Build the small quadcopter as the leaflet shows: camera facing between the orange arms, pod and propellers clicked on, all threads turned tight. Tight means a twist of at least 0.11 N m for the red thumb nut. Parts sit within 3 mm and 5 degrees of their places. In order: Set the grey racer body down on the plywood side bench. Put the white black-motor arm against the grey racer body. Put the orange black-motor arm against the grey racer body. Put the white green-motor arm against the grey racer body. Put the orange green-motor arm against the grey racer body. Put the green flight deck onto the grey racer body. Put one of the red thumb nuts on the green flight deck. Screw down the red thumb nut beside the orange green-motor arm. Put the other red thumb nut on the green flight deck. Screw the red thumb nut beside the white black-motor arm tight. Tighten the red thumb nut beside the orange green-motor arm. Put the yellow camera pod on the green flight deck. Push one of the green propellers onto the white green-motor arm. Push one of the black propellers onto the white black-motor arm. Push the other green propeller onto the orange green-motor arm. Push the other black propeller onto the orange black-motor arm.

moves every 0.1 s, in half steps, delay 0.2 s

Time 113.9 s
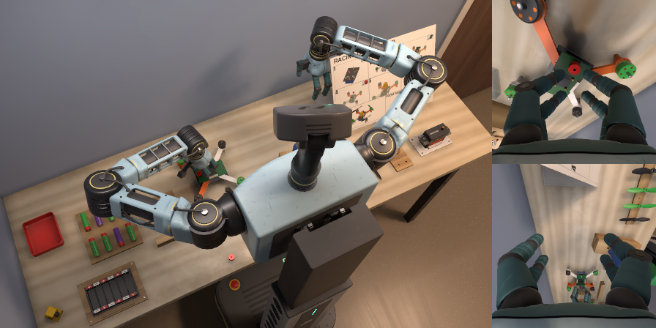C561 R559802489500600500542500409085t519449631i519550631m481551631r481450631e629757458 L471850439509599515414500551024t519520631i519480631m481480631r481520631e417772377

hold
hold
L501500497t500495500i500506500m500505501r500495501
Lm500509501r500490501
Lt500495500m500504500r500496500
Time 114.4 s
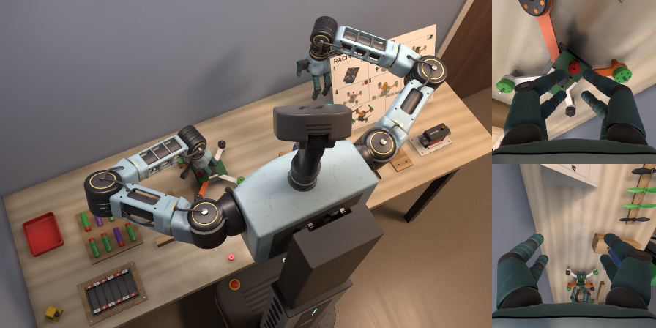C561 R559802489500600500542500409085t519449631i519550631m481551631r481450631e629757458 L471850439508599515412500548022t519519631i519481631m481481631r481520631e417772377

Lt500495500i500506500m500506500r500494500
Lt500498500i500504499m500504499r500496499
Lt500492497i500513495m500514495r500486495
Lt500496499i500506498m500506498r500494498
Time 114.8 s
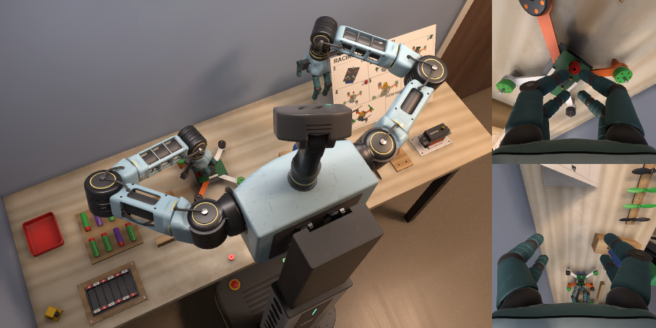C561 R559802489500600500542500409085t519449631i519550631m481551631r481450631e629757458 L471850439508599515412500548009t519513631i519488631m481488631r481512631e417772377

Lt500489495i500515493m500515493r500485493
Lt500499500i500501500m500502499r500498499
L499500498t500502502i500495503m500496502r500504502
Lt500503502i500494503
L499504498
